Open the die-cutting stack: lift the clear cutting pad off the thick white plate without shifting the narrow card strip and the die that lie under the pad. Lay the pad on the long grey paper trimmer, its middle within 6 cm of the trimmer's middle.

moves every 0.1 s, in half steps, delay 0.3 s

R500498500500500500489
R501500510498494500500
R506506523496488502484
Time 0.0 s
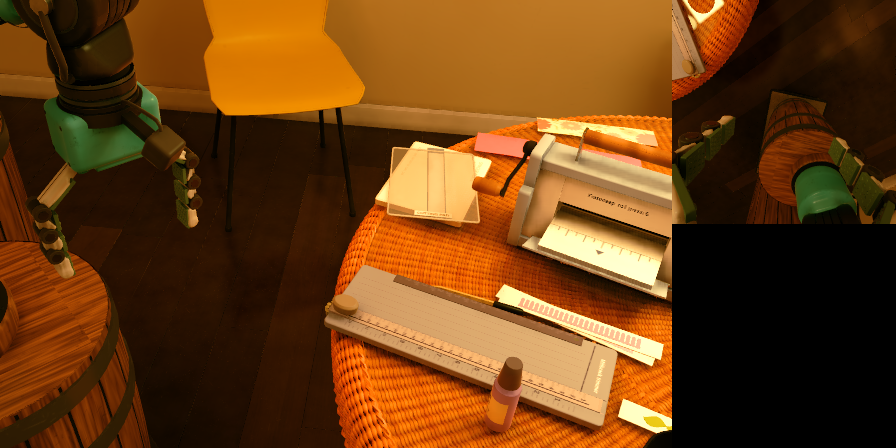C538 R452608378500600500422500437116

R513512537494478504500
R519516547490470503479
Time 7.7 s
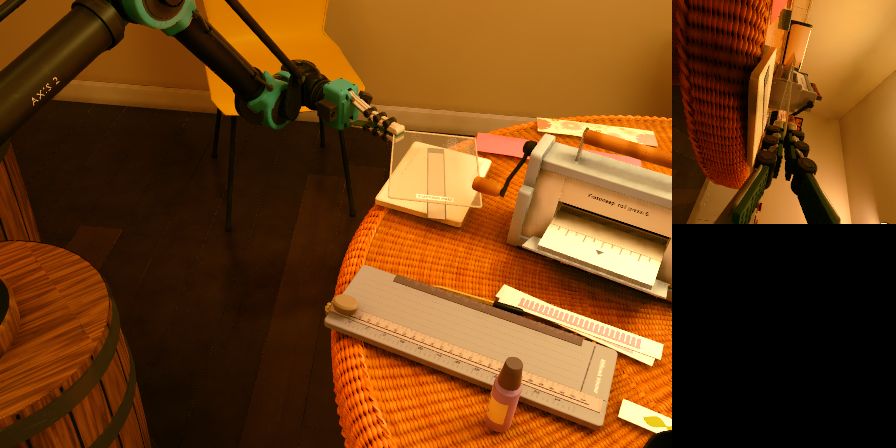C538 R530653519570500429500400500002

R464496469498502500500
R447494448500506500500
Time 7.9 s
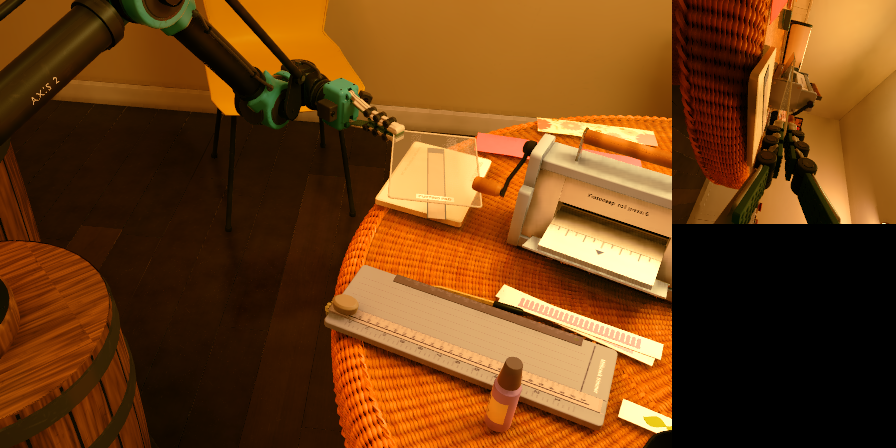C538 R530653518570500429500400500002

R439490430502508498500
R442486416502510498500
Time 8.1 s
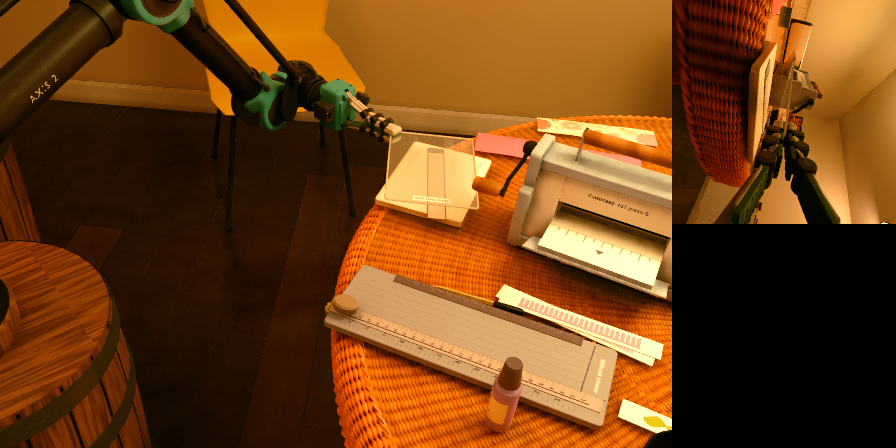C538 R525653514570500429500400500002

R450484408502512500500
R463482403504514500500
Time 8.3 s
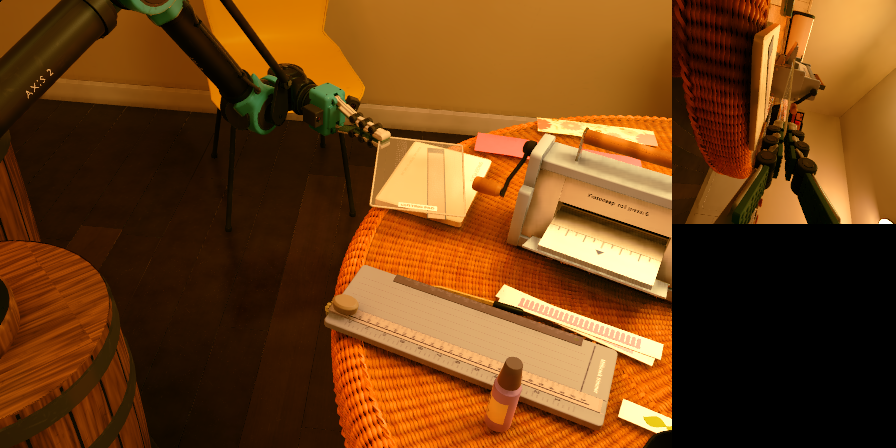C538 R518652506568500427500400499002

R475478402504514498500
R489474399506516498500
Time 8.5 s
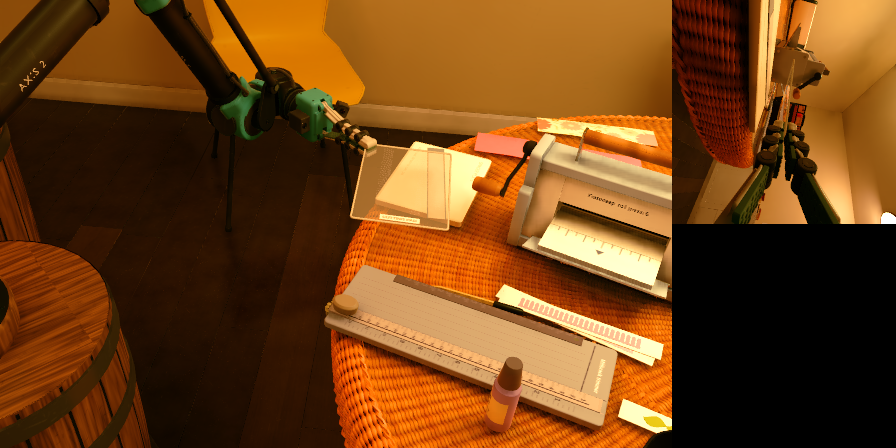C538 R513651496565502424500400498002

R501472400506516498500
R517472401508518497500
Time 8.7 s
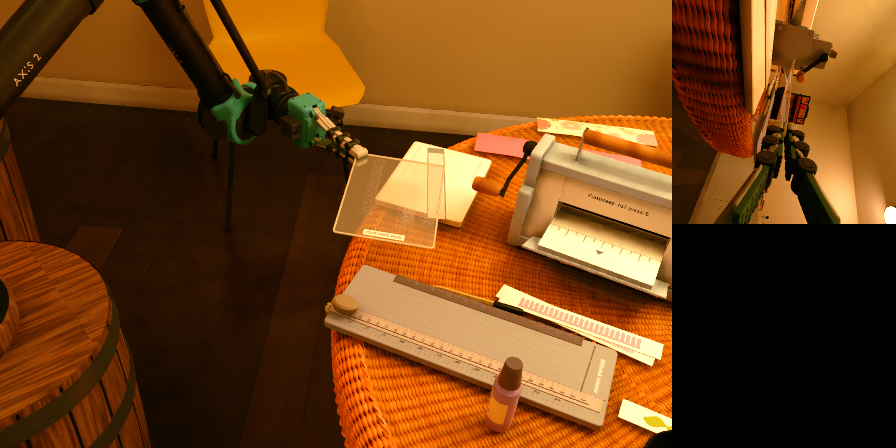C538 R511649485561503421500400496002

R529472404508518497500
R540474409508518497500
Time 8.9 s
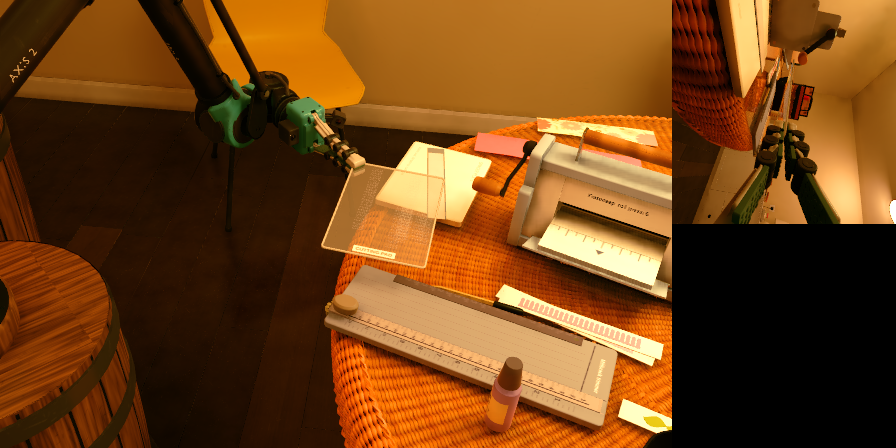C538 R512646474556505418499400493002

R550476415510518497500
R558480420510518495500
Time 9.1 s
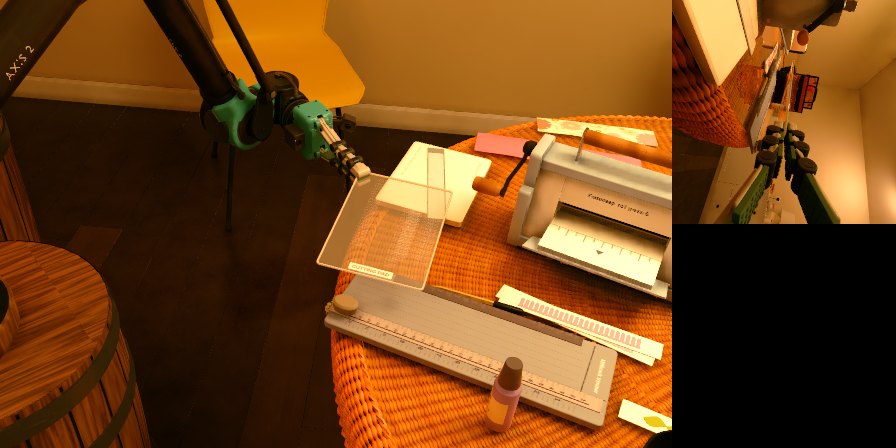C538 R515643464550508414497401489002

R563486424510518495500
R571498431510518495500
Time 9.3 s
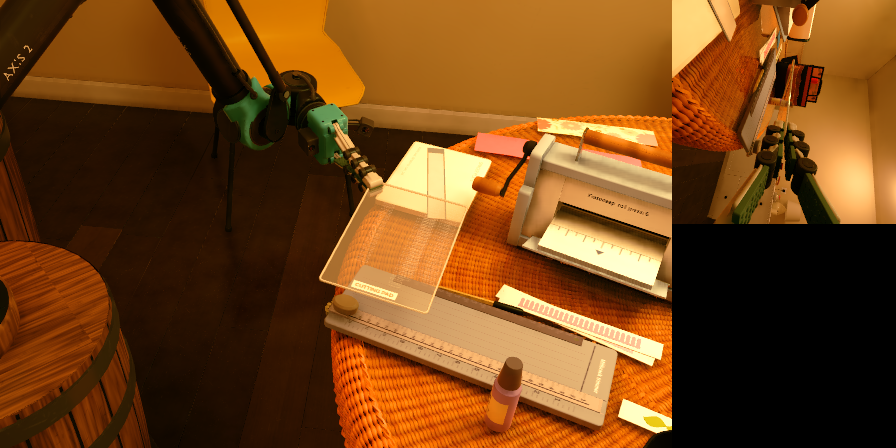C538 R520642457546511412496401486002

R572510439510518495500
R557526458506514494500
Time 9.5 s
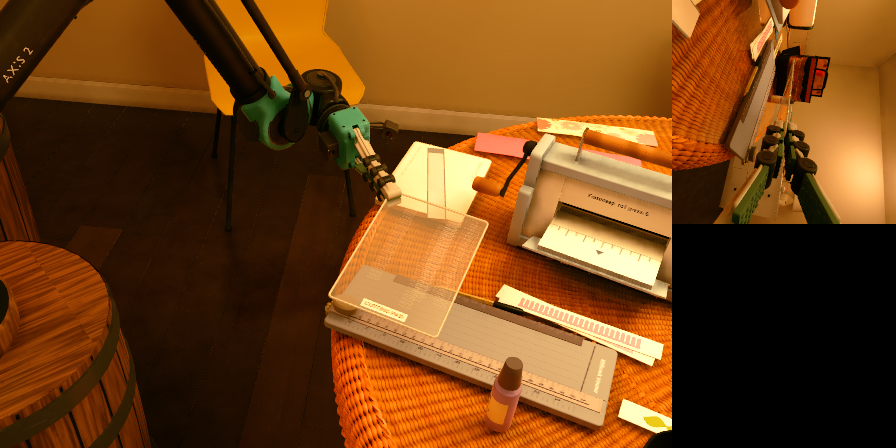C538 R527641448539514409493402482002

R538538475504508496500
R517534489502504498500
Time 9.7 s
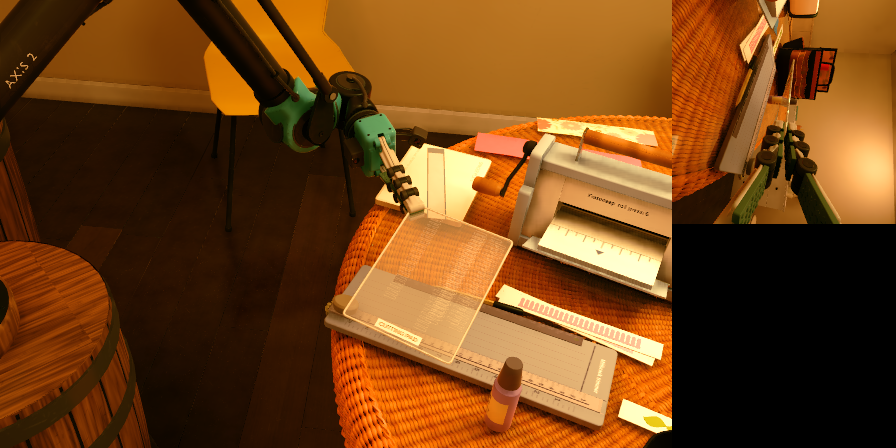C538 R535642441533517407490403478002

R504522496
hold
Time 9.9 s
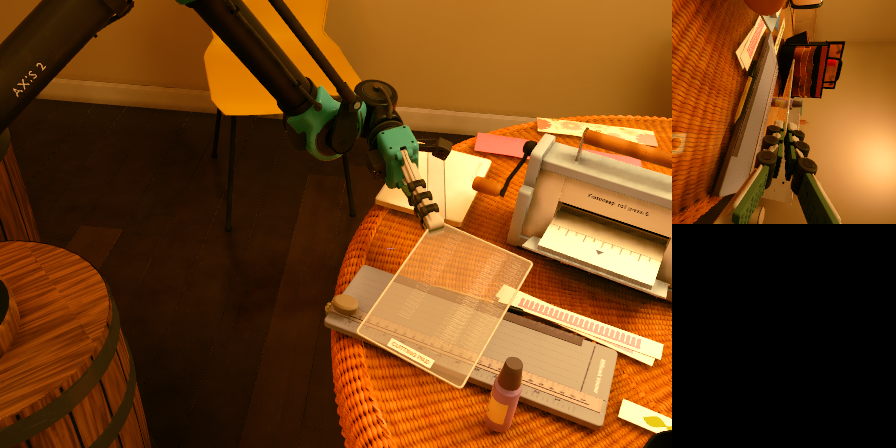C538 R540646438530518406487403477002

R498500500
hold
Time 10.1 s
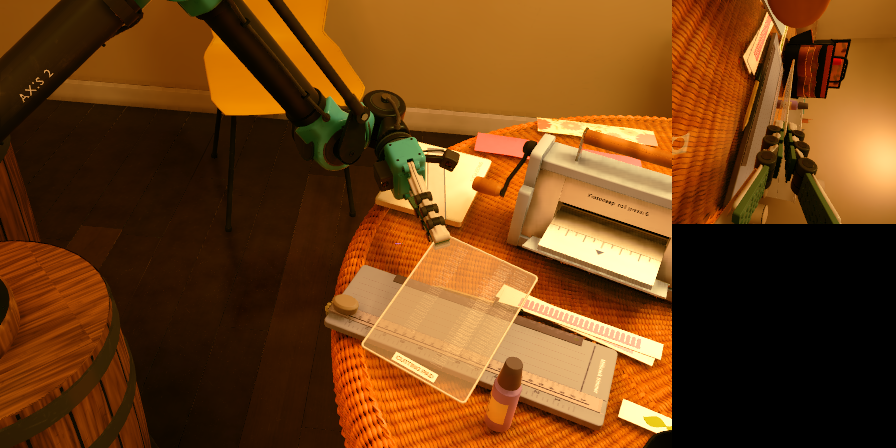C538 R540649438529519406487404477002

hold
hold
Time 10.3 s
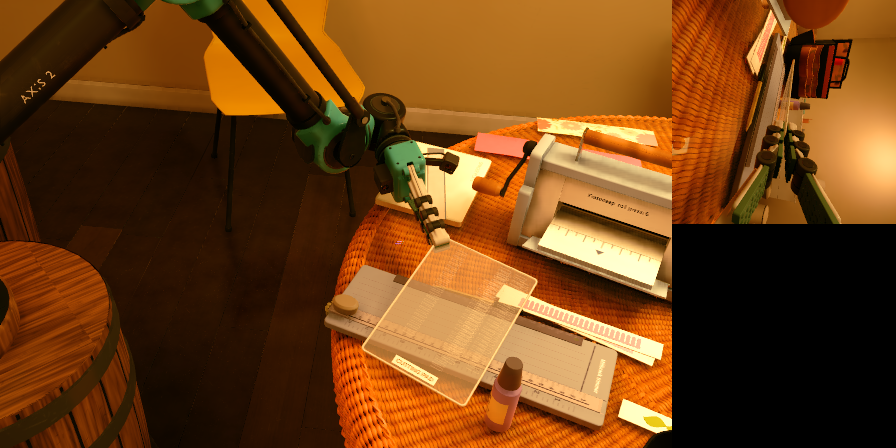C538 R540650438529519406487404476002

hold
hold
R498496502
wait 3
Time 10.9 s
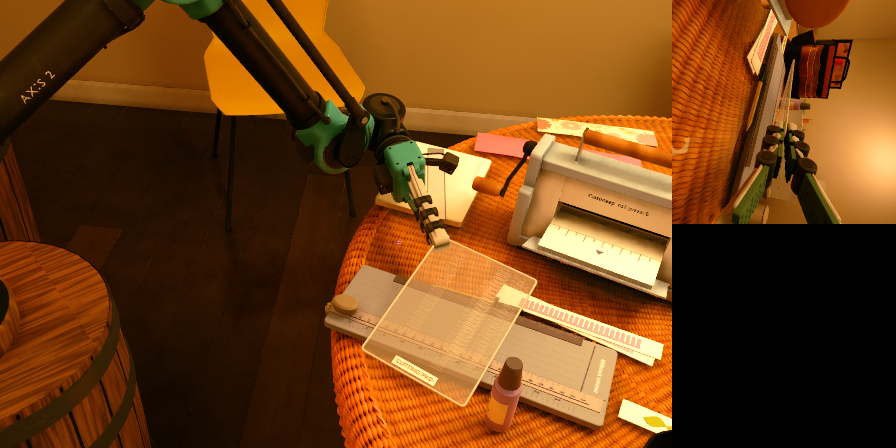C538 R540650438529519406487404477002

R498496500500500500526
hold
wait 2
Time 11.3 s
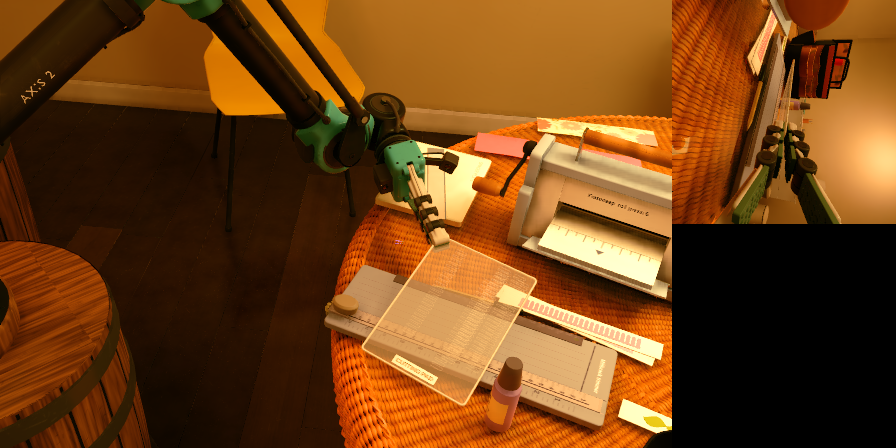C538 R540650438529519406487404476002

hold
hold
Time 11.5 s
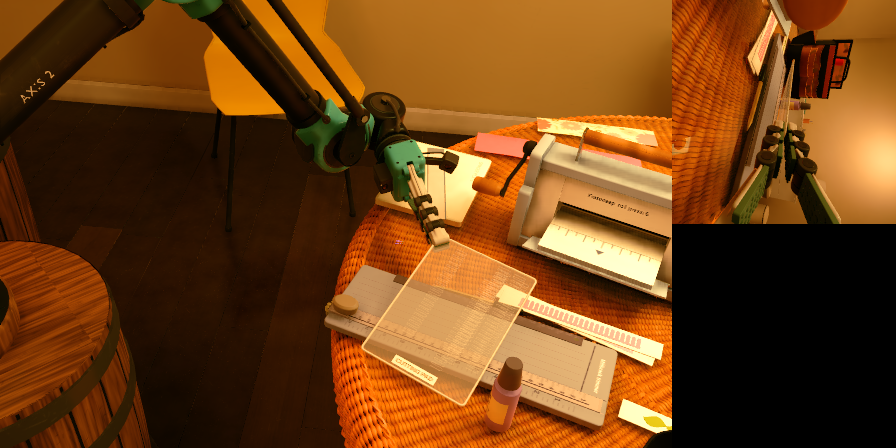C538 R540649438529519406487404476016

R498500500504498502500
R500506500511498509500
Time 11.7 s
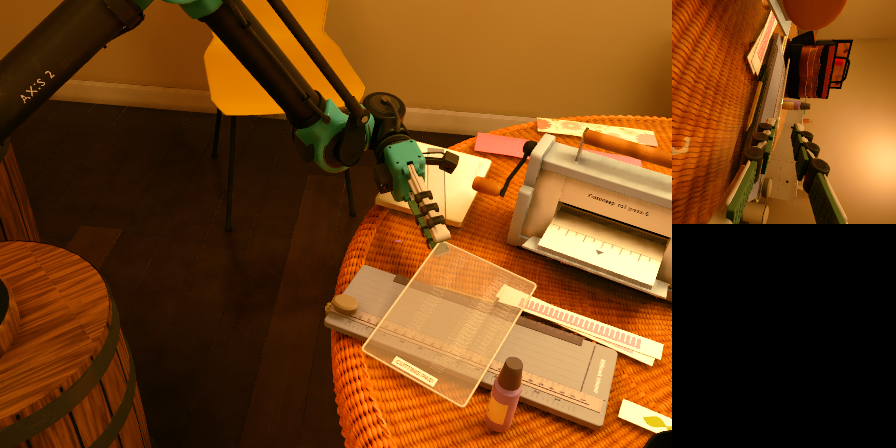C538 R540649438529519406487404476032

R502510500519496517500
R502514500523496522500
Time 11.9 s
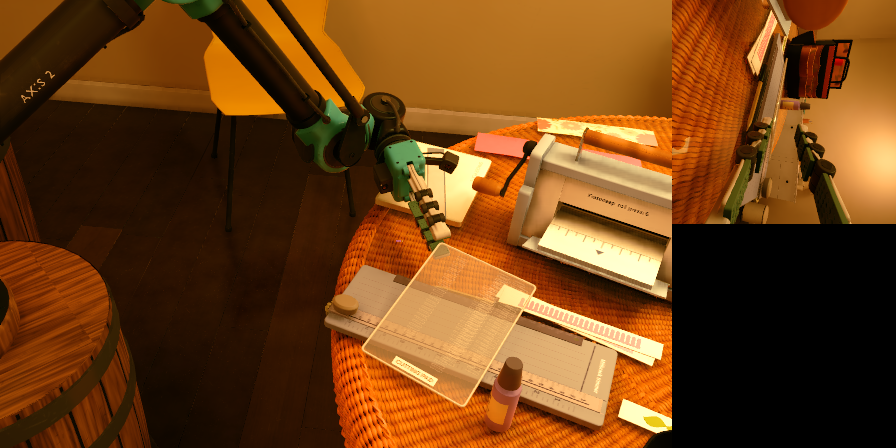C538 R540650438529519406488404476032

R502516500524496524500
R502516500526496524500
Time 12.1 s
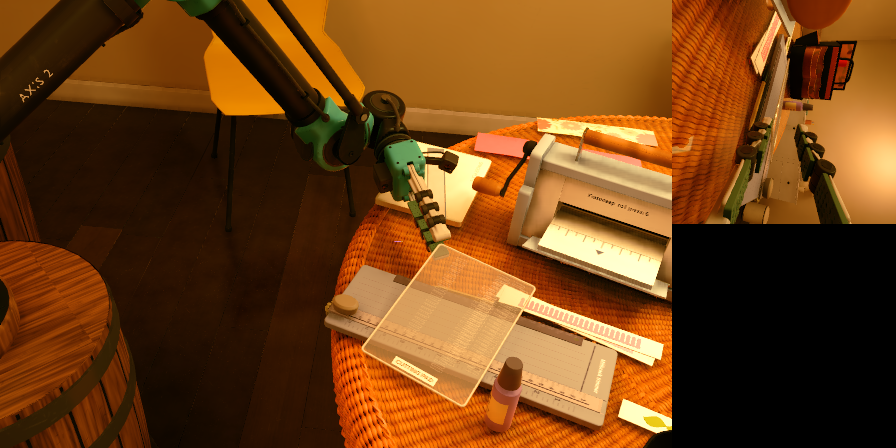C538 R541651438529526408492405471032

R502514500525496520500
R500510500519496515500
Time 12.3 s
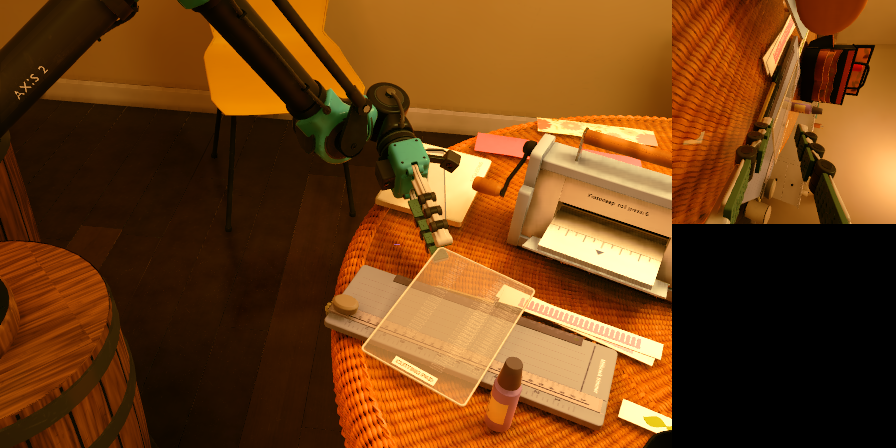C538 R541653438528536411501407463032

R498506506511496511500
R493500516506498504500
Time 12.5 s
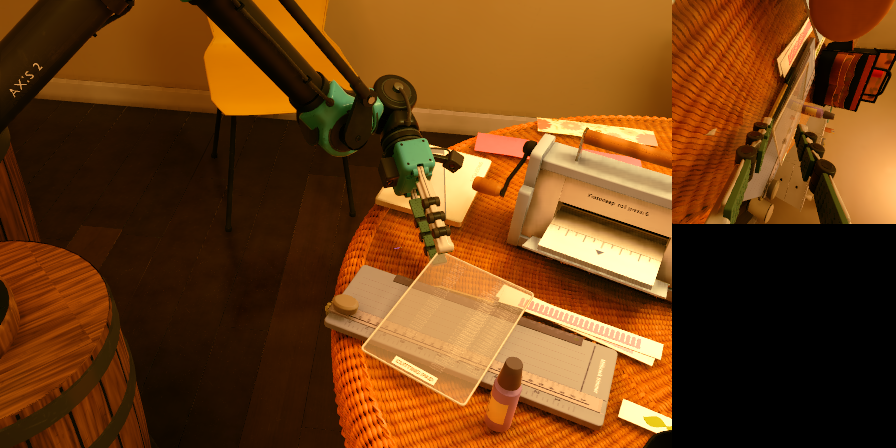C538 R541655438525547415509412454032

R490498525
R490498529
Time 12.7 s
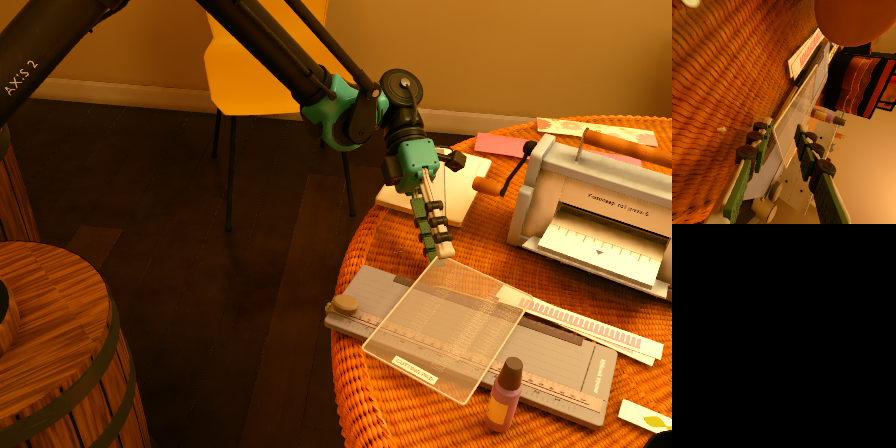C538 R542656439524553419515415449032

R490488533500500500532
R487470537
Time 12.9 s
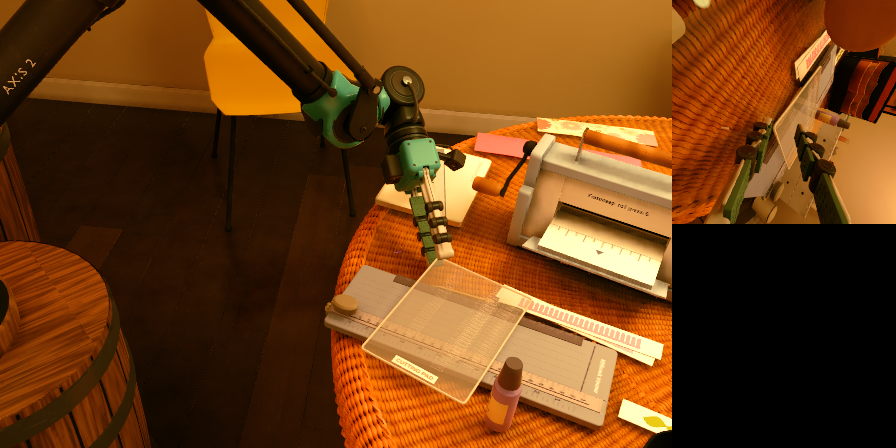C538 R541657442524554420516416448032

R485448537500500500540
R485428537500500500540
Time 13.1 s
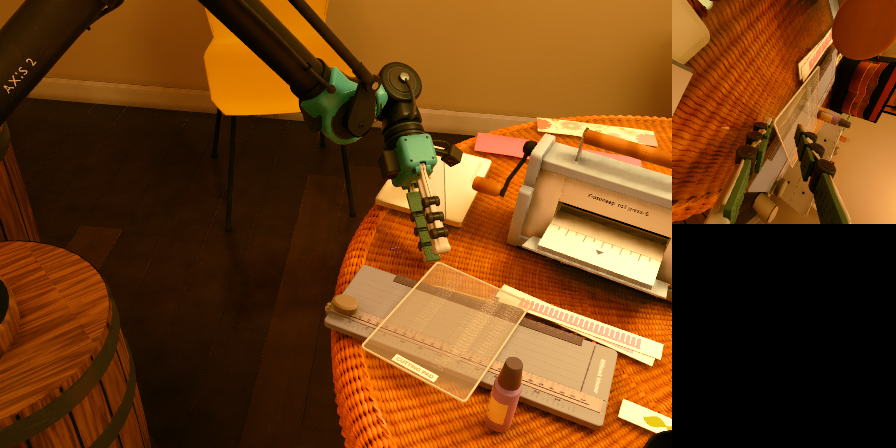C538 R540656444524554420516416448032

R488426535500500498540
R490438527500500498540
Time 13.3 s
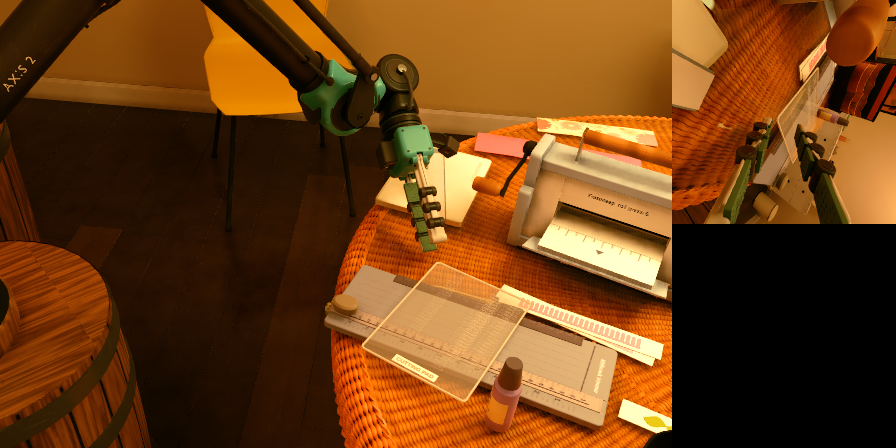C538 R538651449524554420516416448032

R493458516500500500540
R498480506500500500540
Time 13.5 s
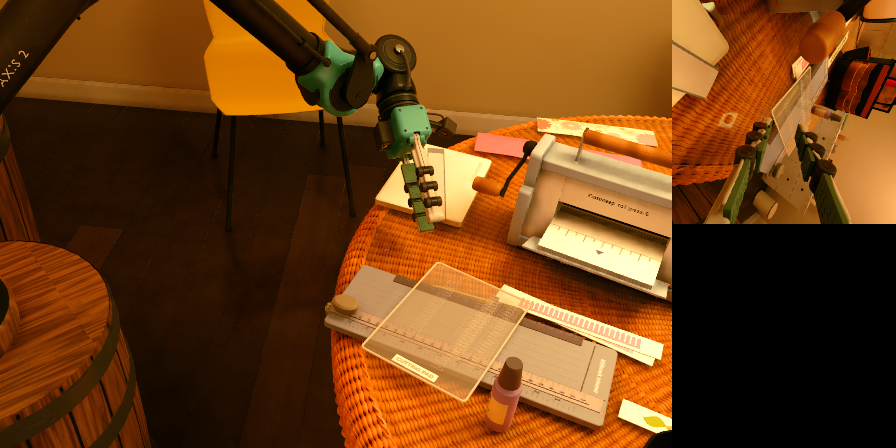C538 R537644453524555420516416448041

R498494500498500500540
R498498498498500500528
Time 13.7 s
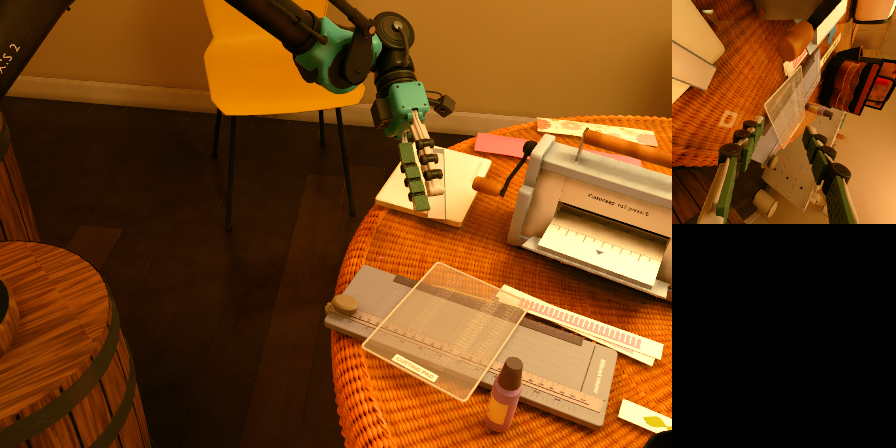C538 R536638455524555420516416447074

hold
hold
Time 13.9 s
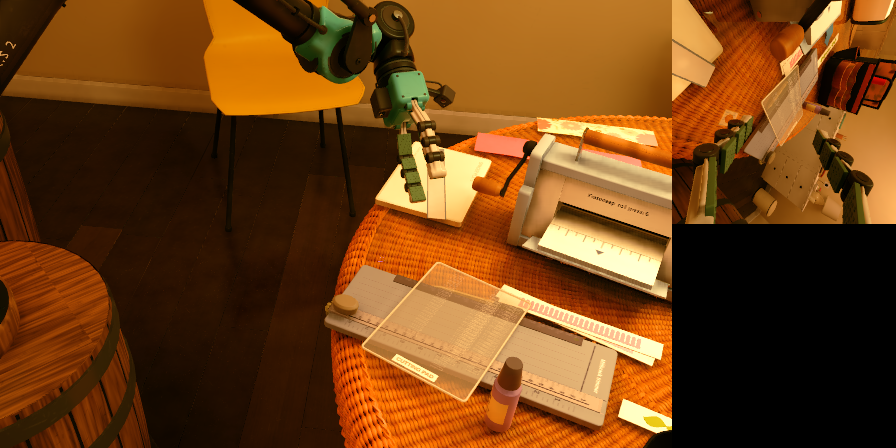C538 R537638456524554420516416448102

hold
hold
